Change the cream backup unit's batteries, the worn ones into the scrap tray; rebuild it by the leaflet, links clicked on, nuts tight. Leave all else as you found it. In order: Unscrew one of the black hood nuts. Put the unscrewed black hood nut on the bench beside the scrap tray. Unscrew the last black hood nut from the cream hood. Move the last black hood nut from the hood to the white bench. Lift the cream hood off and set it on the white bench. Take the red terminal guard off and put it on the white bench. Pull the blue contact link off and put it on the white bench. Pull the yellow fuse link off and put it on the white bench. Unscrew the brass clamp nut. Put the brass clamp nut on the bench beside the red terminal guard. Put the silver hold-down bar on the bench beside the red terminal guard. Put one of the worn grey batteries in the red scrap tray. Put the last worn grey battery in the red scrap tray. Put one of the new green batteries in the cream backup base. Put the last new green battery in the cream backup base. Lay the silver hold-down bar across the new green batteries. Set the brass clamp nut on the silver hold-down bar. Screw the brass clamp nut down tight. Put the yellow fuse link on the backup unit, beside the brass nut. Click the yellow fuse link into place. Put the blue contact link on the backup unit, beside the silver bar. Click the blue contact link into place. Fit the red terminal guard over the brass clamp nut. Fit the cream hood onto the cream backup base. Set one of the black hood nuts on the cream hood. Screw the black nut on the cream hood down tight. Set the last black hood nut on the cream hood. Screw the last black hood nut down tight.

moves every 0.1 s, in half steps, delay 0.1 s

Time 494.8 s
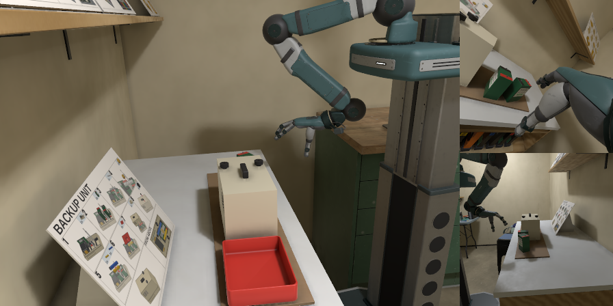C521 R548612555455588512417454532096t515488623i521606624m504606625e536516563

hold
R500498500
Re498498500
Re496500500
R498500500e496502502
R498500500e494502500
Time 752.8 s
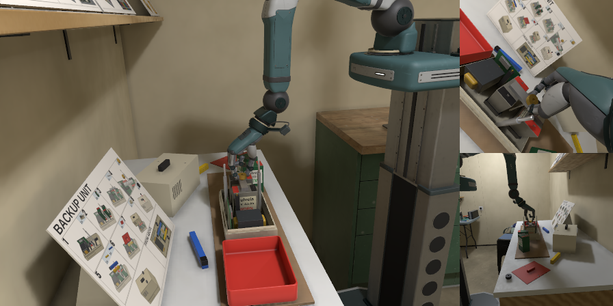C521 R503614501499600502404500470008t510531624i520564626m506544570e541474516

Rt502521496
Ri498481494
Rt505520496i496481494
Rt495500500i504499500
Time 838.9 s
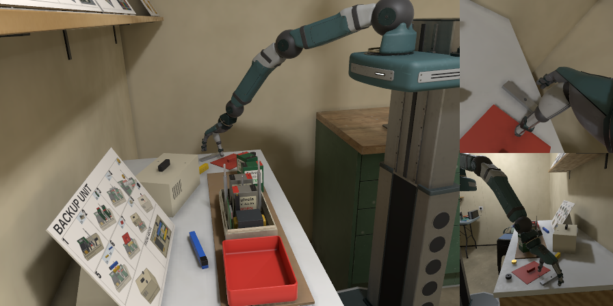C521 R472644635493600494426499568096t515488623i521605624m504606626e549529585

R500462496t500508501i500493501m500496500
R504436484500498500500m500496500
R507416468t500504500i500497500m500499500
R513410448498496500500t500501500i500499500m500497500
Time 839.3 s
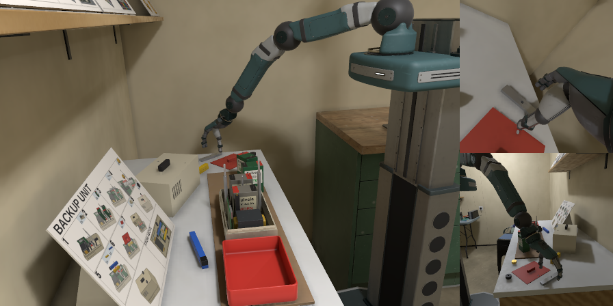C521 R472636634493600494426499567086t515497624i521597626m504599626e547519586

R516416430498494500500t500505501i500498500m500499500
R518426416498490500500t500499500i500501500
R520434408498490498500
R520444400498488498500
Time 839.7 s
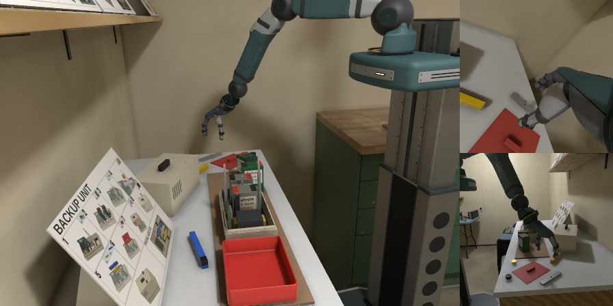C521 R475619621492600494423498564080t515501625i521595626m504596625e545495582

R522452396498488500500
R522460392496488500500t500499500
R522464390496486500500
R522468388498486500500
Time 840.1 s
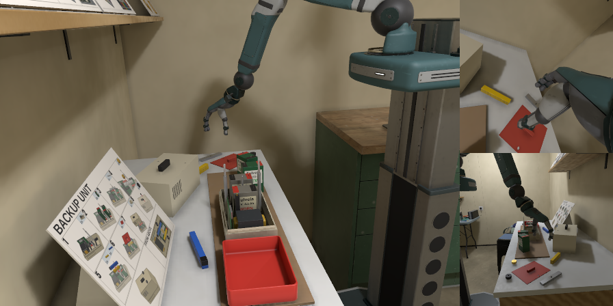C521 R480609601492599492418498558083t515498625i521596626m504596625e545479573

R524470387498484500500
R524472387496484498500
R522472388496482498500
R522472386498482500500
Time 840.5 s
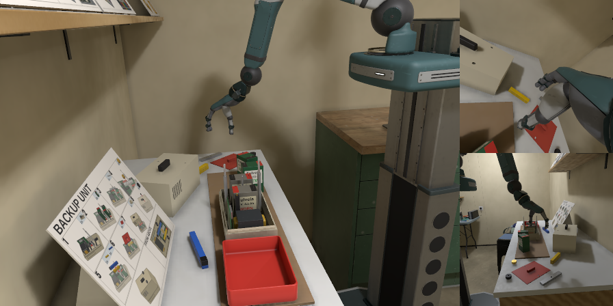C521 R485602579493599490413499549084t515498625i521596626m504596625e546469562

R522472386498482500500
R524472385496480500500
R522472388496480500500
R522474388498480500500
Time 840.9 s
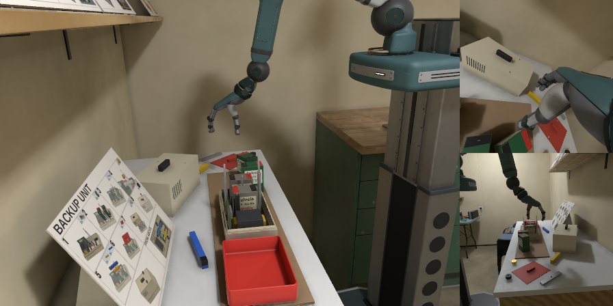C521 R490596557494599488407499537084t515498625i521596626m504596625e547461551

R522476388498478500500
R524480385498478498500
R524484383496476498500
R523488381496476500500
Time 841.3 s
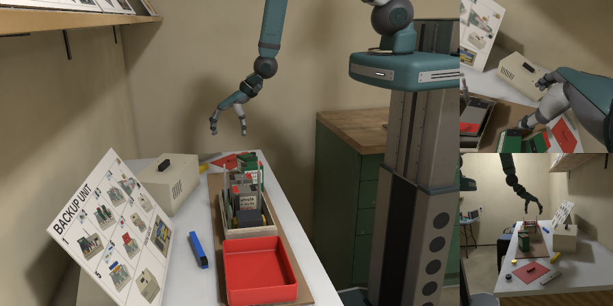C521 R494591535496599486403499522084t515498625i521596626m504596625e550455539

R524496383496476500500
R524506383496476500500
R524518385498476500500
R524538393498478500500
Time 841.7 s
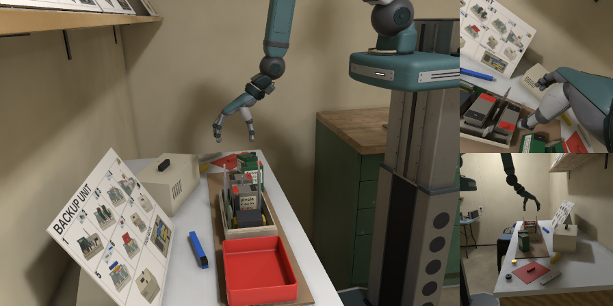C521 R499590512499599484400500506084t515498625i521596626m504596625e552454526

R520558404498480500500
R516578426498486500500
R511586450498490500500
R507572474
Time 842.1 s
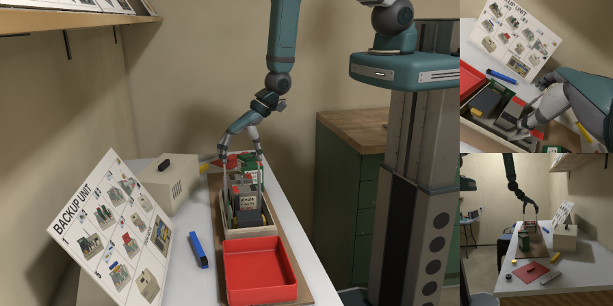C521 R503601494501599483400500491084t515498625i521596626m504596625e547463514

R502550488
R502524496
R502508500500500500500
hold
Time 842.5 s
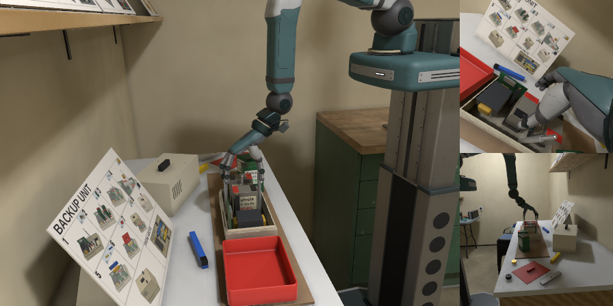C521 R504612490502598482401500489084t515498625i521596626m504596625e543474510

hold
hold
R500500500
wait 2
R498512502
R498526502
R498538502
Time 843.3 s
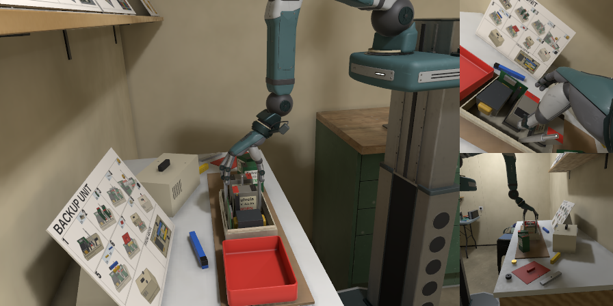C521 R504614490502598482401500489084t515498625i521596626m504596625e543475510

R500542500
R500540500
R502532500
R500518502
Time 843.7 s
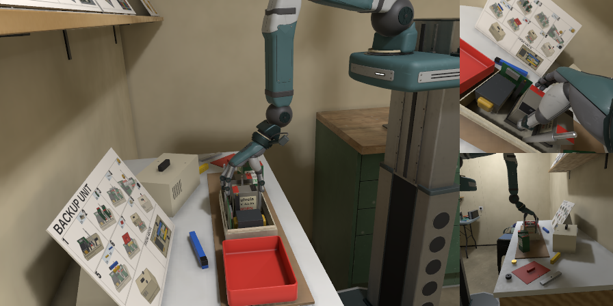C521 R504622490502598482401500489084t515498625i521596626m504596625e540482509

hold
hold
hold
Rt500504500i500496500m500495500
hold
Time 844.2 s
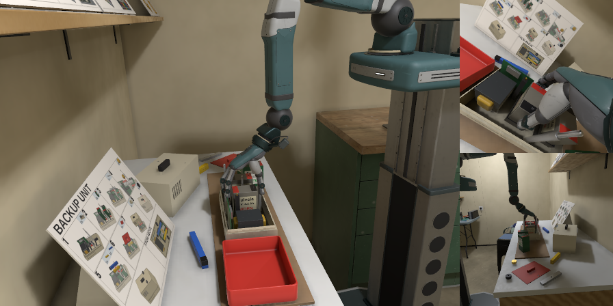C521 R504624491502598482401500489083t515498625i521596626m504596625e539485509

Rt500504500m500495500
Rt500504500i501497500m500495500
Rt500504500i501496500m500495500
Rt500504500m500495500
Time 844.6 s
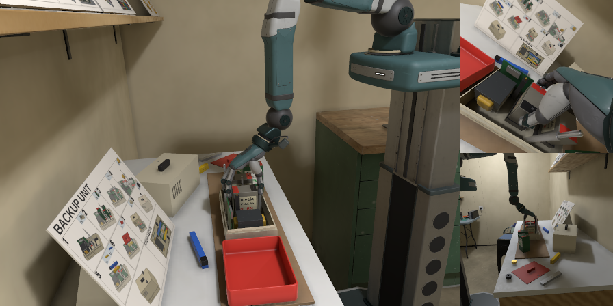C521 R504624491502598482401500489072t515503625i521591626m504589625e539485509

Rt500504500i500496500m500500499
Rt500499500i500496500
Ri500496500
Rt500511500i499494500m500495500
Rt501525498i499486500m500491500
Rt502535495i499479498m500488499
Rt502533495
R500500500t502534494i500477497m500487498
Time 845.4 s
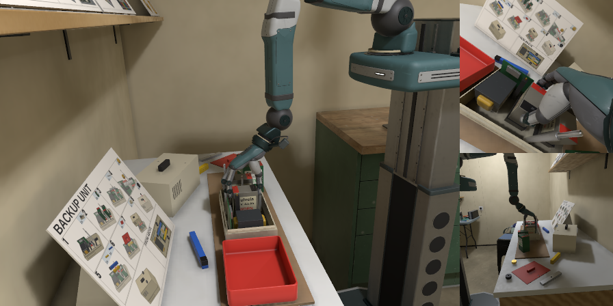C521 R504624491502598482401500489064t515508625i521586626m504587625e539485509

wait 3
R500482500
R500462500
R498434498
R500408500
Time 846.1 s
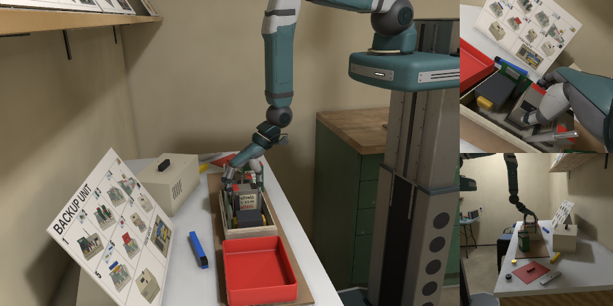C521 R504621491502598482401500489064t515508625i521586626m504587625e540482510

R500390500
R502388498500498500500
R502400484500496500500
R505420466500492500500
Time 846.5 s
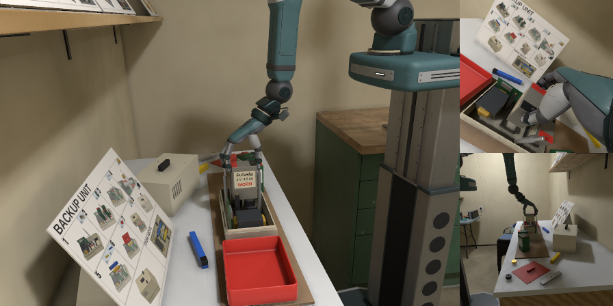C521 R504601490502598482401500489064t515508625i522586626m504587625e548464512

R509452436500486500500
R512484408500480498500
R512510394500476500500
R514524392500476500500
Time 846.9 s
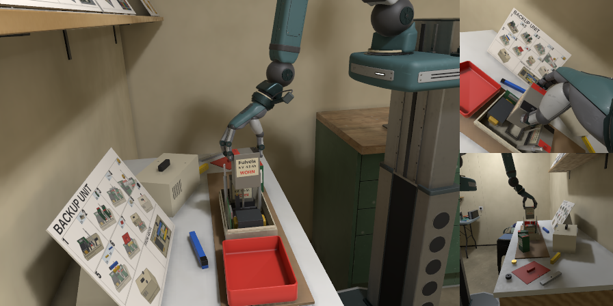C521 R506591479504598483402500480064t515508625i522586626m504587625e555456508

R516532394500478500500
R516532396498480500500
R516534396498482500500
R516534396498482500500
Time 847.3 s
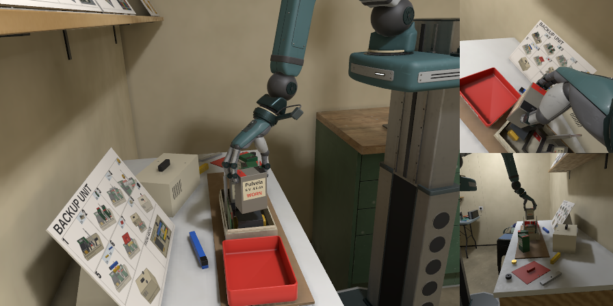C521 R508598458506599484406500465064t515508625i522586626m504587625e556464496

R516534394498482500500
R516532396500482500500
R514532402500484502500
R512528410498486502500
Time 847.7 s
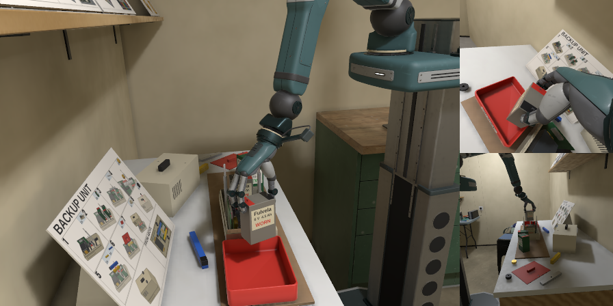C521 R511606436509598485412501453064t515508625i522586626m504587625e558474485

R511520432498490502500
R507510454498494500500
R506502480
R502496494
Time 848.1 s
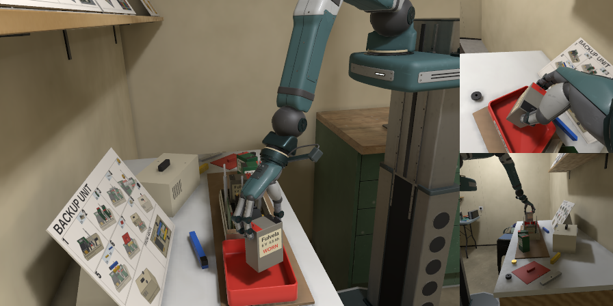C521 R513612422510598486416501446064t515508625i522586626m504587625e560482478

hold
Rt504534494i499478497
hold
hold
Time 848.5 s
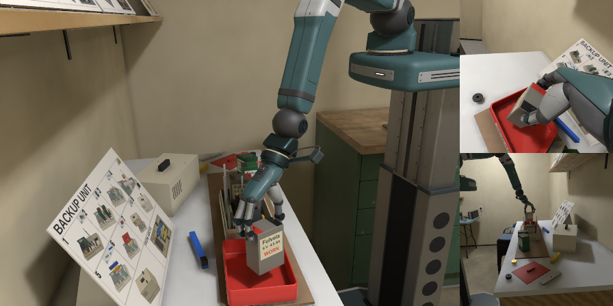C521 R513612421510598485416500446064t515508625i521586626m504587625e560483478

hold
hold
R496508504
R494520506
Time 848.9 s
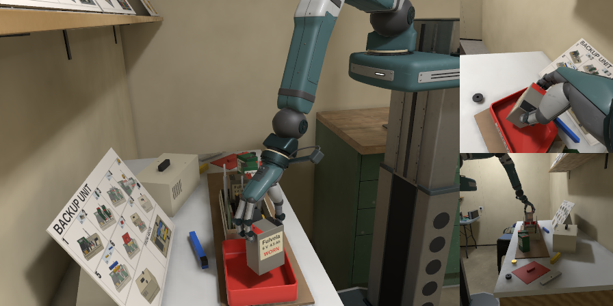C521 R513612421510598485416500446064t516507625i521586626m504586625e560483478

R496530504
R498530502
R500532502
R500532502
